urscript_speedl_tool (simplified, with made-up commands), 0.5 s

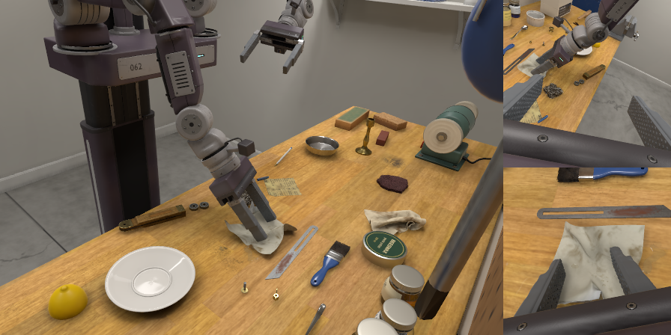R 58 477 602, 58 79 -20, -33 0 -95, 60. L 48 215 950, -39 44 -81, -91 -8 40, 110. Camera 1395, 3 49 87, 100 -6 0

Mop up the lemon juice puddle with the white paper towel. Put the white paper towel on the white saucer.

right: speedl(in_tool([-0.031, 0.040, -0.024, 0.00, 0.00, 0.00]), a=5)
right: rq_move(117)
left: speedl(in_tool([0.000, 0.000, -0.001, 0.00, 0.00, 0.00]), a=5)
left: rq_move(0)
